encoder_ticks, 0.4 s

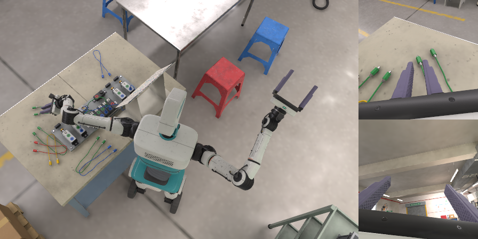R joints 38 144 -17 104 -16 -25 -14, 382 -535 861, 74 -25 63, -13 -96 -23, 128. L joints 55 108 -103 82 43 -53 -61, 88 884 76, -25 75 -61, 95 31 0, 22. Torso joints 388. Base. Camera -581 -115 1995, 44 5 -90, 31 -94 10
2483,3687,1851,3227,1872,1768,1889,128,2678,3280,874,2980,2535,1443,1357,22,388,0,0,2048

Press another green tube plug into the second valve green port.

2483,3687,1850,3227,1871,1768,1889,128,2663,3207,810,2847,2572,1538,1365,32,388,0,0,2048
